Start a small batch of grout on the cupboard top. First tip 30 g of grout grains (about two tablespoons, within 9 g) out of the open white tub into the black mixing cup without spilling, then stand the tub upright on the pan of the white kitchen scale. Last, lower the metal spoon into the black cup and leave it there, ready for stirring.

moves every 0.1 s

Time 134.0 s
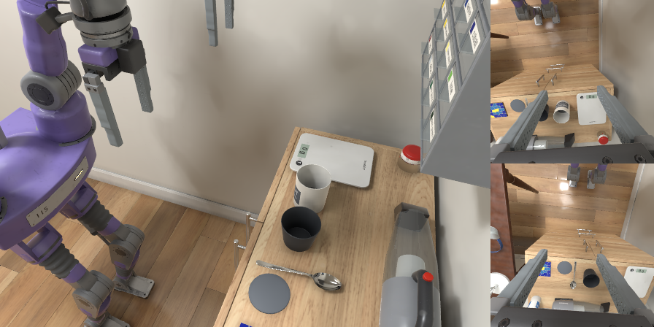C545 R456591363500600500534500594080e356549374 L488589439500600500534500594080e390550456

hold
L503504498500500499500
L508510495499500497492
L516518491497500493500
L523526487496499490487
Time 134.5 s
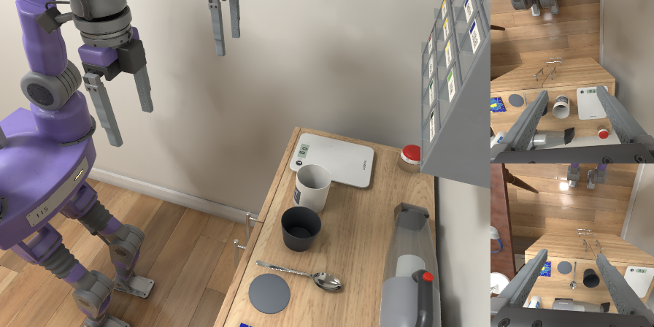C545 R456591363500600500534500594080e356549374 L493595436507600497533500594072e389550456

L527532484496499489500
L529534482496499488494
L531535482496499487500
L531535482495499487494
L531535482495499487500
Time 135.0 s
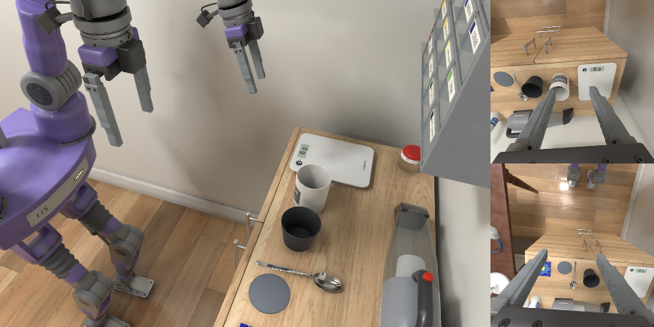C545 R456591363500600500534500594080e356549374 L510614426530595489532500595055e389550456

L531534482495499487494
L530534482495500487500
L530534482496500487494
L530534482496499487500
L530534482495499487495
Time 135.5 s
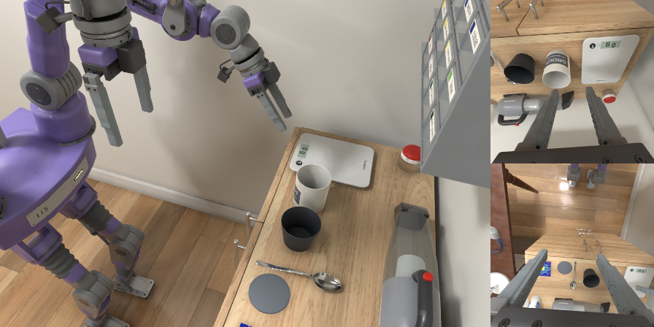C545 R456591363500600500534500594080e356549374 L527634416553583482530501595038e397552454

L529532483495499487500
L527530484496499488500
L521524487497499491500
L514517492498500494500
L508509496499500496500
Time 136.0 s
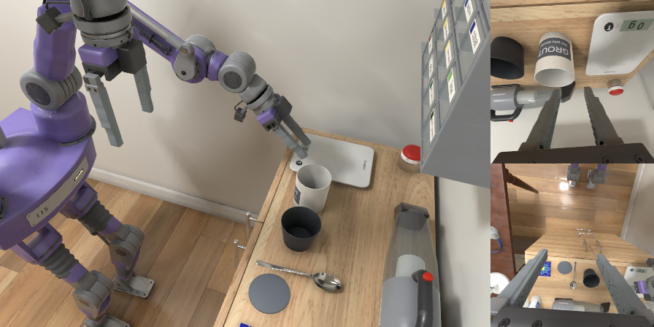C545 R456591363500600500534500594080e356549374 L539647409567571478530502595038e408557449

L503503498499500499497
L500500499500500500497
hold
L500500500
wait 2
L504508499
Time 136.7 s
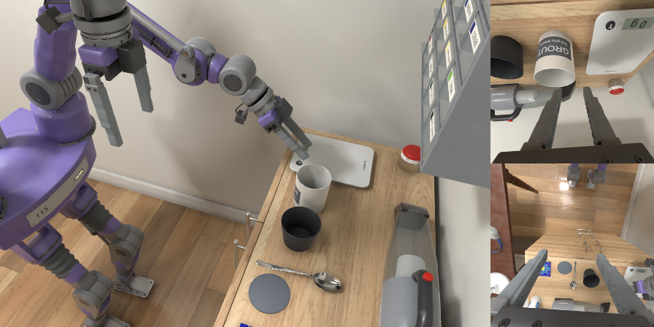C545 R456591363500600500534500594080e356549374 L539647409567571478530501596035e409558449

L509516498
L513523497
L515526496
L514524496
L513519496
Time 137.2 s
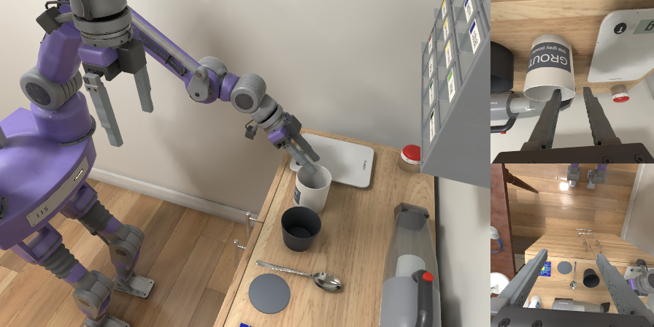C545 R456591363500600500534500594080e356549374 L545658407567571478530501596035e419564446

L511515496
L509512497
L505507498
hold
L500500500
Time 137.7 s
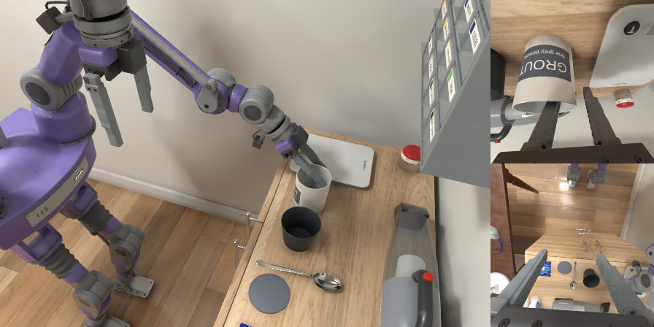C545 R456591363500600500534500594080e356549374 L550664405567571478530501596035e424569445

L500500500500500500492
hold
hold
L500499500500500500492
hold
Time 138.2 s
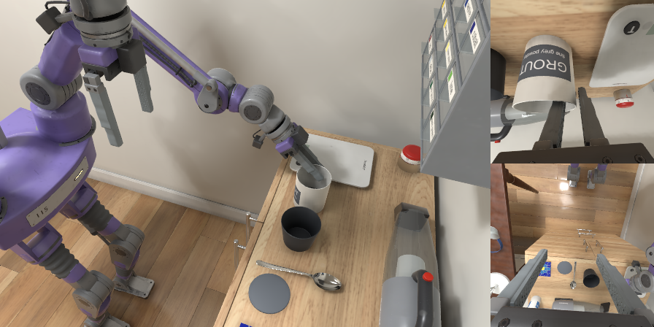C545 R456591363500600500534500594080e356549374 L550664405567571478530501596019e424569445

L500500500500500500492
hold
L500500500500500500496
hold
L500500500500500500496
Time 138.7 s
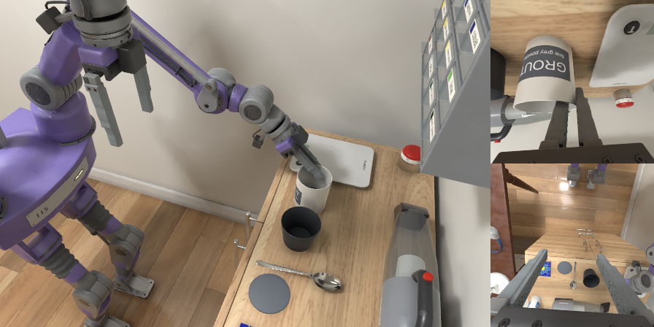C545 R456591363500600500534500594080e356549374 L550664405567571478530502596010e424568445

L500499500
L500493500
L501484501
L504478509499498500500
L509476518499497501500
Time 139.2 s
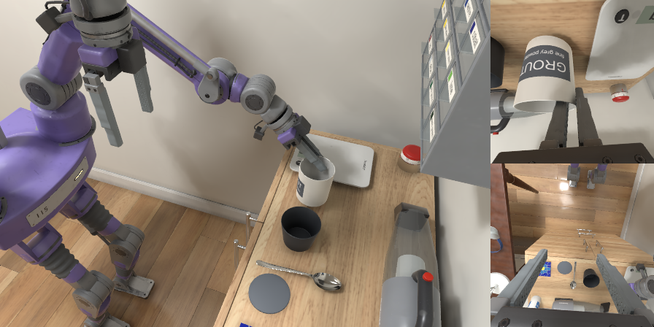C545 R456591363500600500534500594080e356549374 L551657408567571479528502596010e422566446

L516485530500495501500
L521496539500493501500
L523500543500492501500
L522501542501492501500
L520501539501493501500
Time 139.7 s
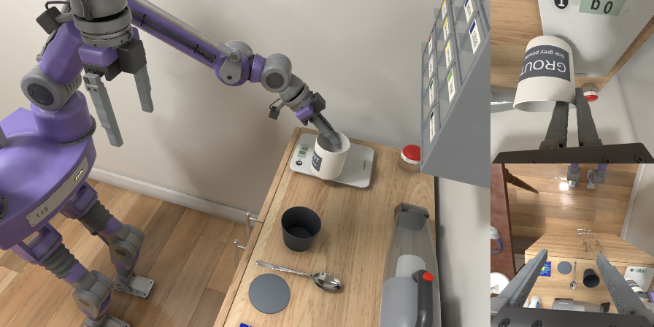C545 R456591363500600500534500594080e356549374 L563655429568573489515502599010e426569450

L517501533500494501500
L512504523500495501500
L507508514500497500500
L503511506
L501511501500500500514
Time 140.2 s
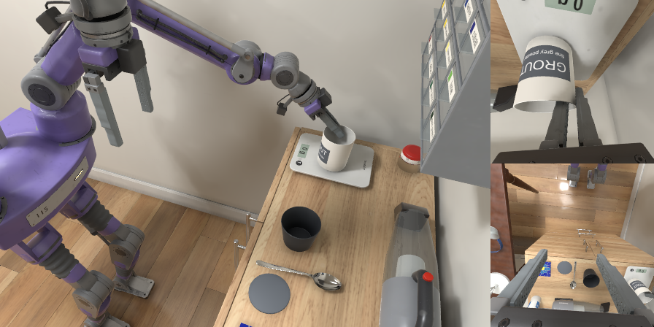C545 R456591363500600500534500594080e356549374 L568659439568573493509502600010e431573453

L500507500
hold
hold
hold
hold
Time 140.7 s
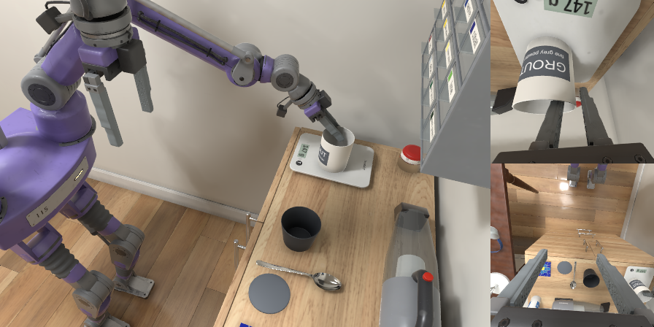C545 R456591363500600500534500594080e356549374 L568660439568573492509502600024e431574453

hold
hold
hold
hold
L500500500500500500492
hold
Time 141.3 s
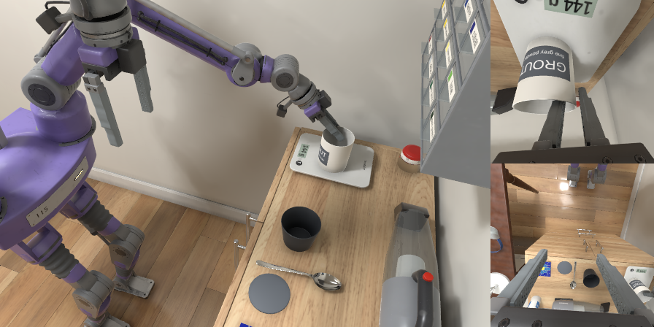C545 R456591363500600500534500594080e356549374 L568660439567573492509502600016e431574453

L500500500500500500492
L500500500500500500493
L500500500500500500495
hold
L500495499
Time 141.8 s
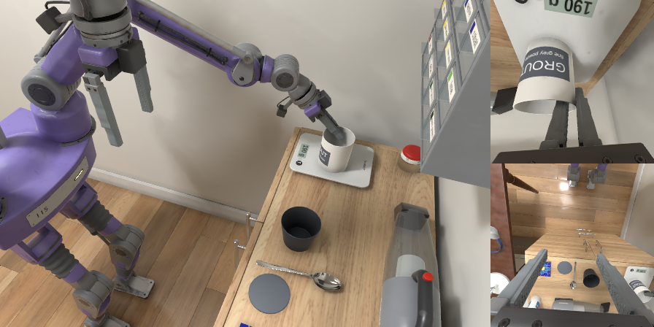C545 R456591363500600500534500594080e356549374 L568660439567573492509502600010e431574453

L500486499500500500496
L499481492503503499500
L497483480507508497500
L496489470509511495500
L495493466510512494500
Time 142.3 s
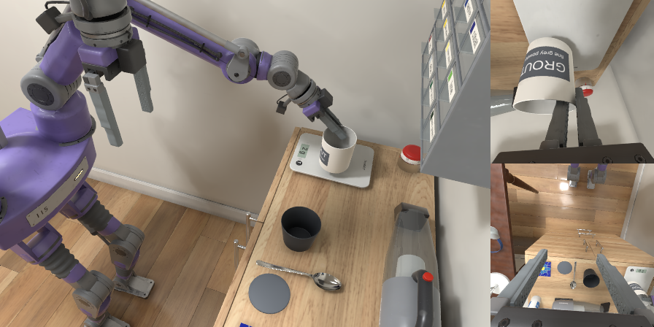C545 R456591363500600500534500594080e356549374 L567653431570571492519492598010e428571451

L495495464511513494500
L495496464511514495500
L495496464511514495500
L496495464511513494500
L496495464511513494500
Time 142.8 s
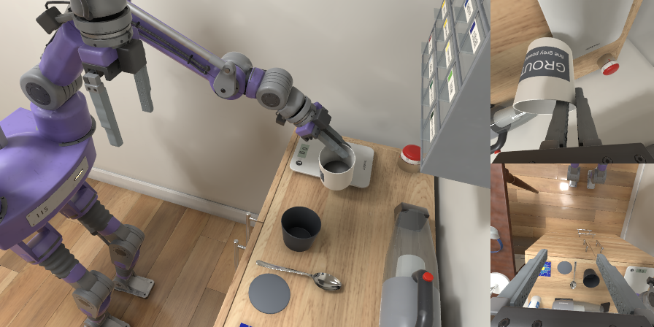C545 R456591363500600500534500594080e356549374 L564650409575565488542466584010e426570445

L495496464512514495500
L495496465512514495500
L495496467511513494500
L494496471512512495500
L493496478514511496500
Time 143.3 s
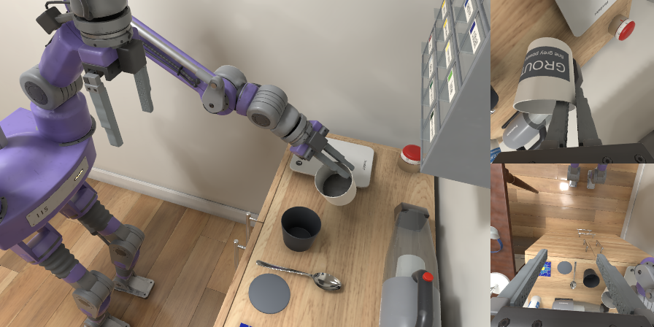C545 R456591363500600500534500594080e356549374 L561648391578561484556444561010e425571439

L492497484515510496500
L492497487516509496500
L492497487516509497500
L492497487516509497500
L492497487515509496500
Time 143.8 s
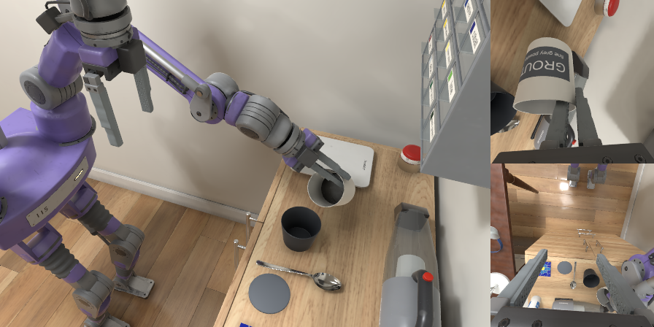C545 R456591363500600500534500594080e356549374 L556646383579560488560426530010e423570436

L491497488515508496500
L492498488516508497500
L493498488517508497500
L494499490517507498500
L494501491517505499500
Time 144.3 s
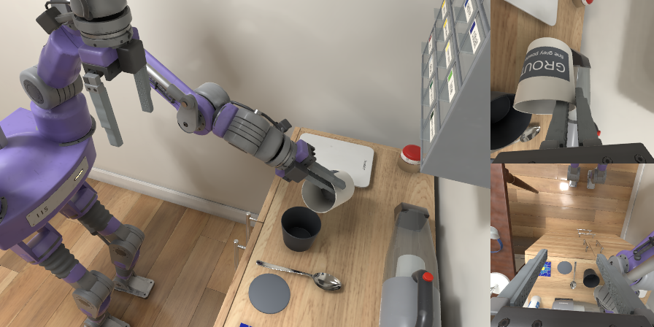C545 R456591363500600500534500594080e356549374 L552646378581558496558419497010e421570432

L494501491517505499500
L495501491517505498500
L496501493514504498500
L497501495510502499500
L498500497506501500500
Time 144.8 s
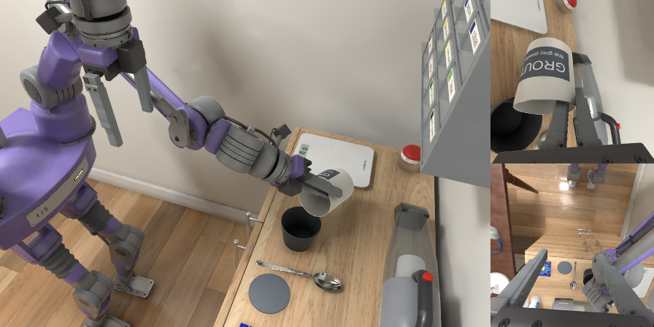C545 R456591363500600500534500594080e356549374 L550646374582557505556422472010e421573428

L499499499503501500500
hold
hold
L500500500
hold
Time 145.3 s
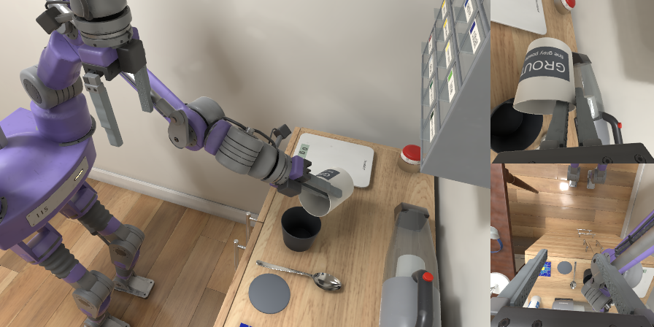C545 R456591363500600500534500594080e356549374 L550646373582557505555422471010e421573428

hold
L497500498504501495500
L494501495508502490500
L493500493511501488500
L493499493512500487500
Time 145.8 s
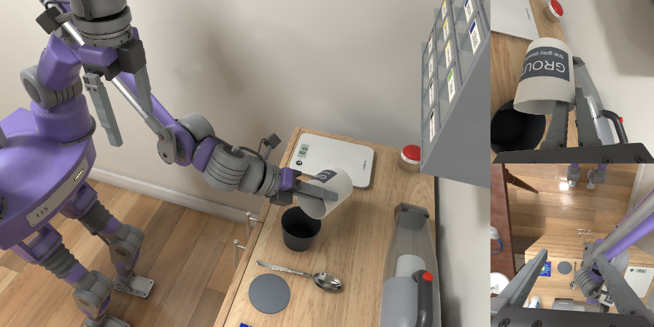C545 R456591363500600500534500594080e356549374 L548647371590543510543419460010e421574425

L492498493513500486500
L492497493513500486500
L492497493513500486500
L492498493513500486500
L492498493513499486500
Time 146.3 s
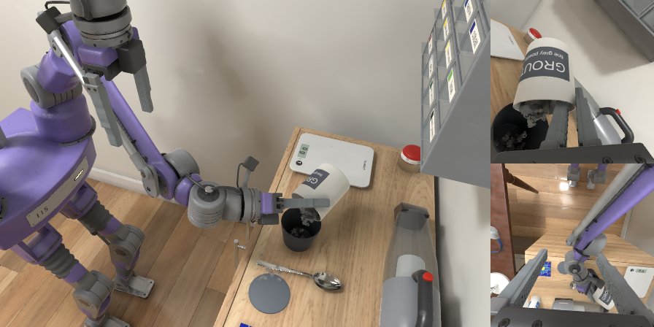C545 R456591363500600500534500594080e356549374 L543645367598514517522423440010e422581418

L493499493511500488500
L499500499502500498500
L506500505492500508500
L508501508488500513500
L508502508487500514500
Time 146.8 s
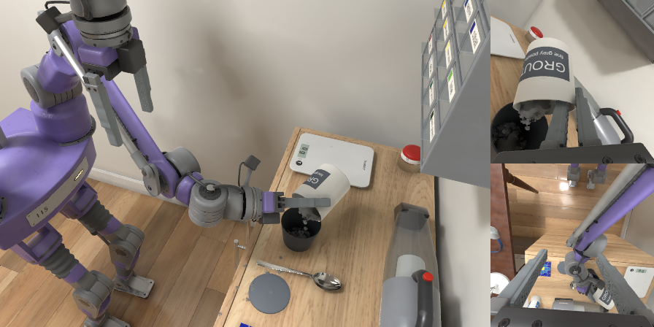C545 R456591363500600500534500594080e356549374 L544646368597519516525421443009e422580418

L508502507487500514500
L507502506488500513500
L504501504493500508500
hold
hold
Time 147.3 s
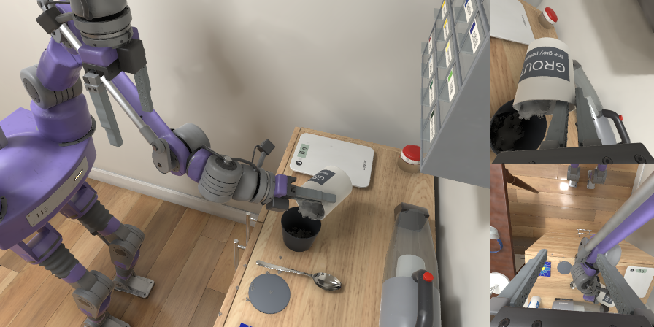C545 R456591363500600500534500594080e356549374 L547647371591539512540419457010e421576423

L500500500
hold
hold
hold
L498499499503501497500
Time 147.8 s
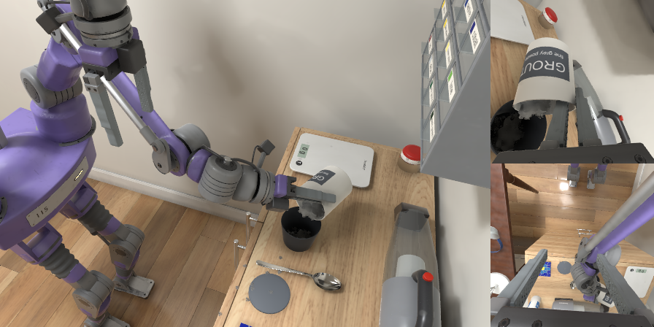C545 R456591363500600500534500594080e356549374 L547647371592538512539419456010e421576423

L497499498506501494500
L496498496507500492500
L495498495508500491500
L493498494510500489500
L492498493512500487500
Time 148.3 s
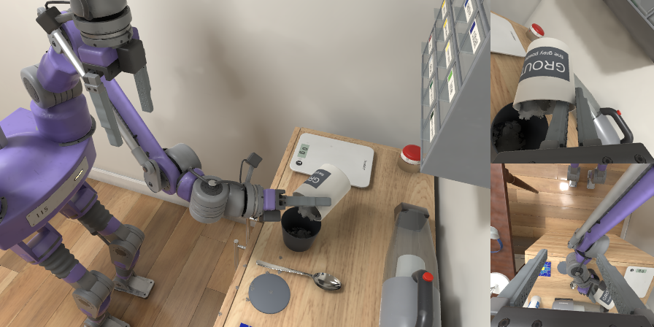C545 R456591363500600500534500594080e356549374 L544646369596522515527421445010e422579419

L492498493513500486500
L493500493511500488500
L499500499502500498500
L505500505492500508500
L508500508488500513500
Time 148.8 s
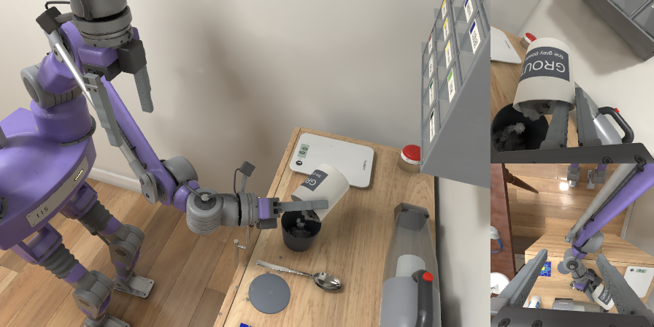C545 R456591363500600500534500594080e356549374 L543646367598511517519423439009e422582416

L508501508488500514500
L508502507488500514500
L507503506488500513500
L504501504493500508500
hold
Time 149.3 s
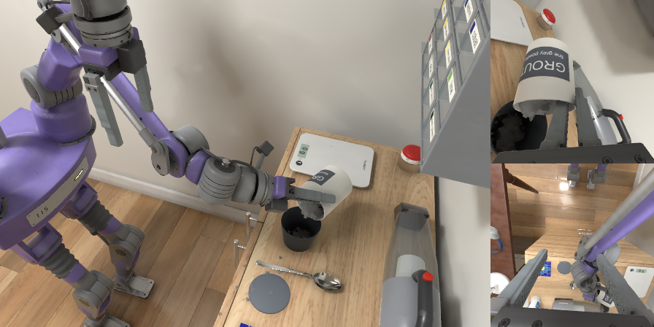C545 R456591363500600500534500594080e356549374 L547647371592537512538419455009e421576423

L500500500500500500500
hold
hold
hold
L498498499503500497500
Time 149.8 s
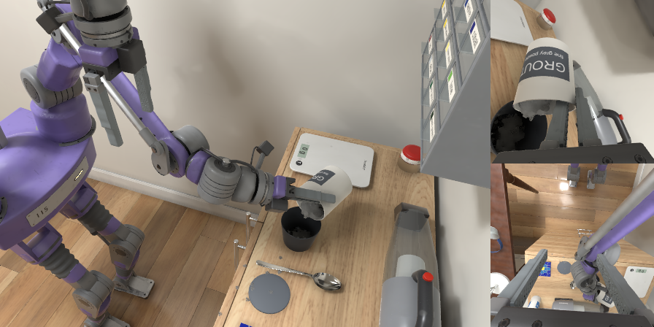C545 R456591363500600500534500594080e356549374 L547647371592536512538419455010e421576423

L496497497506500494500
L495498495507500492500
L495498495508500491500
L494498494511500488500
L492498493512500487500
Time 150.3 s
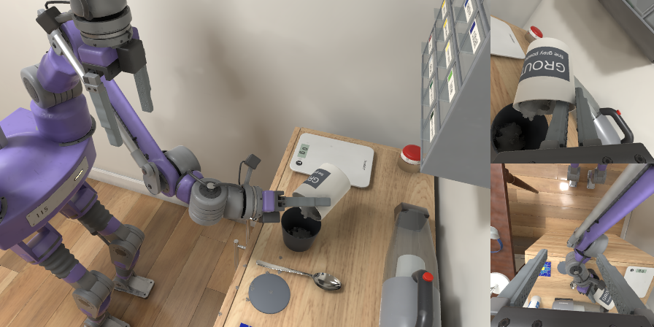C545 R456591363500600500534500594080e356549374 L544645368597517516523422441010e422580418

L492499492512500486500
L493500494511499488500
L499500499502499498500
L505500505492500508500
L508500508488501513500
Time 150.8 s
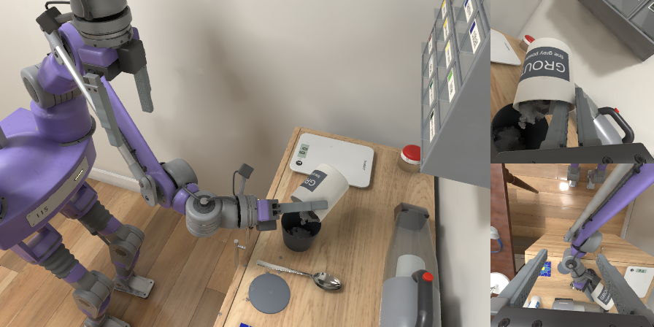C545 R456591363500600500534500594080e356549374 L543645367598512517520423440009e423583416

L508501508488500514500
L508502507488500514500
L507502506488500513500
L504501505493500508500
hold
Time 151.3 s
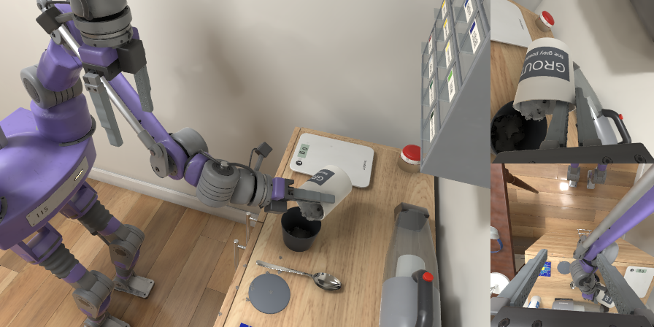C545 R456591363500600500534500594080e356549374 L546646370593535513537419454009e421576422

hold
hold
hold
hold
hold
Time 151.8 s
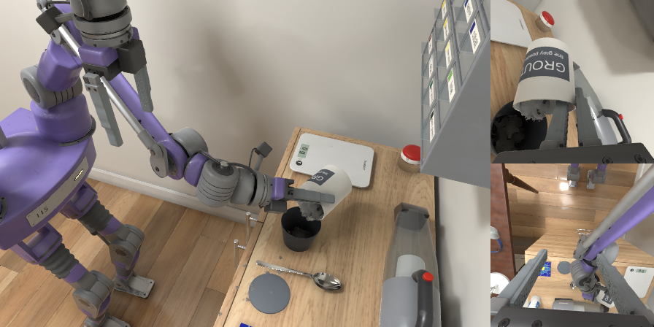C545 R456591363500600500534500594080e356549374 L546646370593535513537419454010e421576422

hold
L497498497505500494500
L494497493511500488500
L492497491513500486500
L492498492513500486500
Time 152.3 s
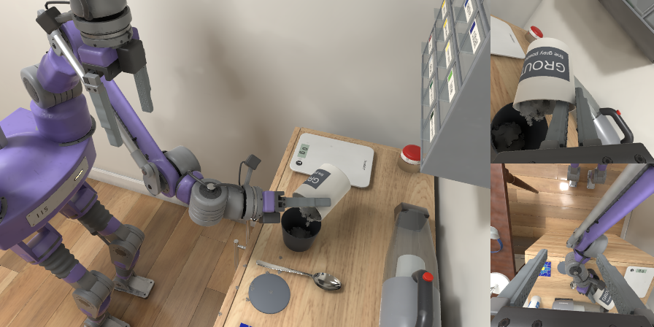C545 R456591363500600500534500594080e356549374 L544645368597517516523422442010e422580418

L492499493513500486500
L493500494511500488500
L499500499502500498500
L505500505492500508500
L508500508488500513500
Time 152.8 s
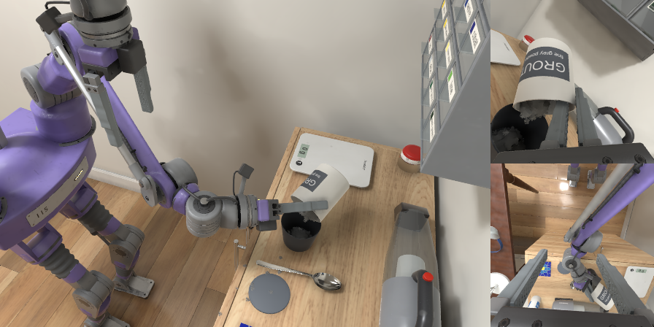C545 R456591363500600500534500594080e356549374 L543645367598512517520423439009e423583416

L508501508487500514500
L508502507487500514500
L507502506489500513500
L504501504493500508500
hold
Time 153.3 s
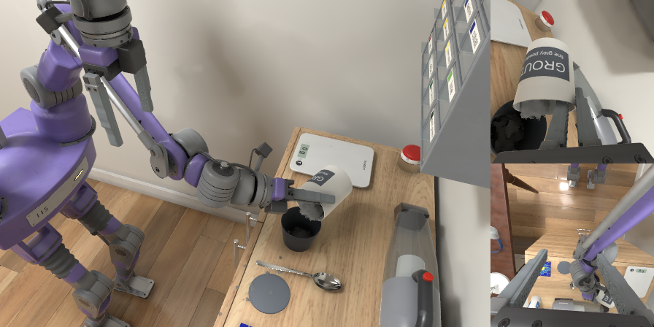C545 R456591363500600500534500594080e356549374 L546646370593535512537419454009e421577422

hold
hold
hold
hold
L498499499503500497500
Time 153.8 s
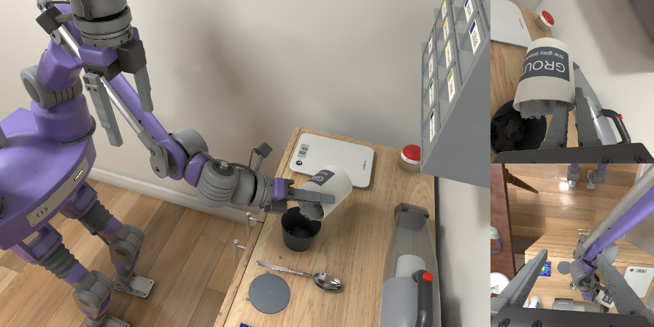C545 R456591363500600500534500594080e356549374 L546646370593534513536419454010e421576422

L496498498506501494500
L495498496508501492500
L495498495509500491500
L494498494510499489500
L493499494512500487500
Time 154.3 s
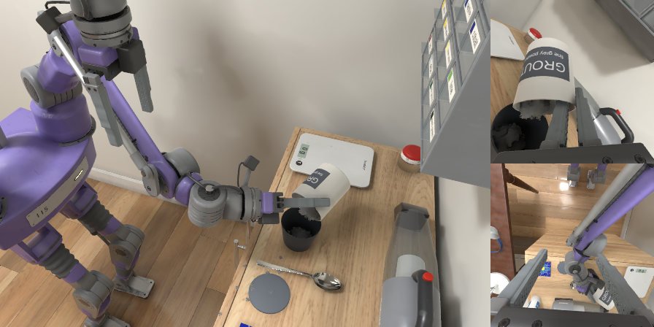C545 R456591363500600500534500594080e356549374 L543645368597515517522423440009e422580418

L492499492513500486500
L493500493511500488500
L499500499502500498500
L505500505492500508500
L508500508488500513500
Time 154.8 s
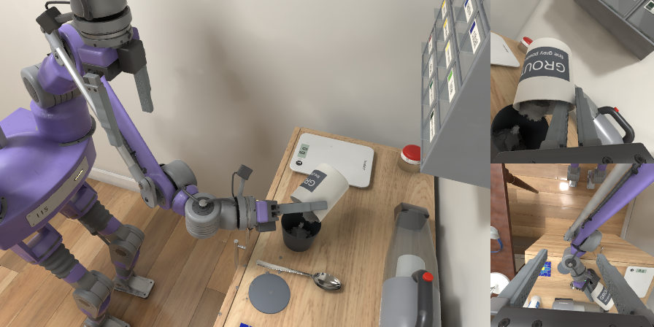C545 R456591363500600500534500594080e356549374 L543645367598510517519424438009e423584415

L508501508487500514500
L508502508487500514500
L507502507489500513500
L504500504493500508500
hold
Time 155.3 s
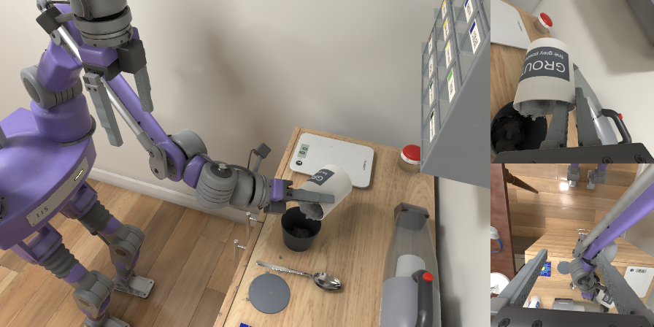C545 R456591363500600500534500594080e356549374 L546646370593534513536419453009e421577422

hold
L500500500
hold
hold
L501500501498500502500
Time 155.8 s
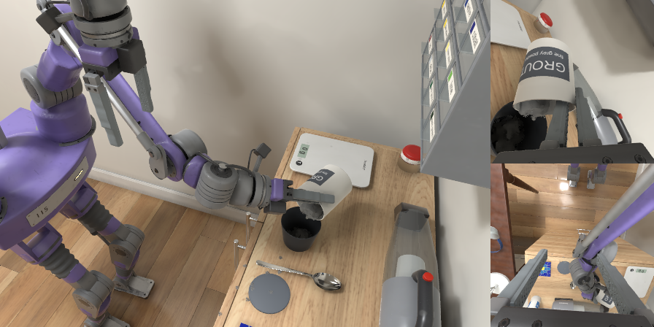C545 R456591363500600500534500594080e356549374 L546646370593534513536419453010e421577422

L503501503496500505500
L505501505493500509500
L506501506490500512500
L506501506488500512500
L506501506487500511500
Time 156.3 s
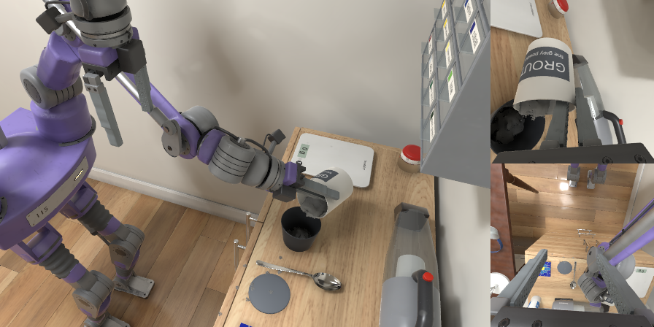C545 R456591363500600500534500594080e356549374 L549647373585553505551420468009e421573427

L505500506485498508500
L505498508483496504500
L504497508483495502500
L504497508483495501500
L504497507483495501500
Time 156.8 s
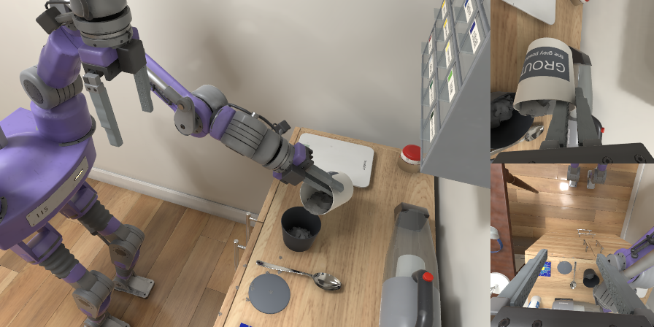C545 R456591363500600500534500594080e356549374 L552646377581558493558419498009e421570432

L505498508483494501500
L506500510483493502500
L507501513484493503500
L508502513484492503500
L509503513484491504500
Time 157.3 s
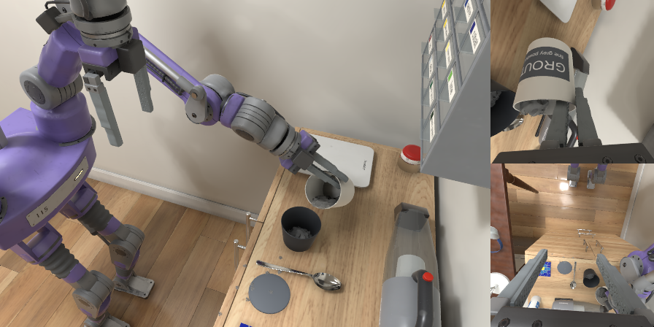C545 R456591363500600500534500594080e356549374 L556646383580559486560427532009e421569436

L509503513485491504500
R501501500500500500497 L510503514485491504500
R506507499499500498500 L509503514485491503500
R512514498498500495491 L509503516485491503500
R520523496497500492500 L508503521486489504500
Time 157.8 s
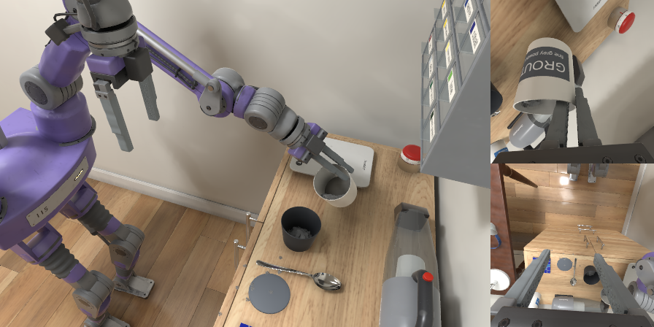C545 R460596362505600498534500594071e356549374 L561648392578560483556445562009e424571439

R527531495496500489493 L507503528487488505500
R531536494496500487500 L506503533488488506500
R533538494496500487493 L506503536489487506500
R534538494495500487500 L506503537489486506500
R534537494495500486494 L506503537489486506500
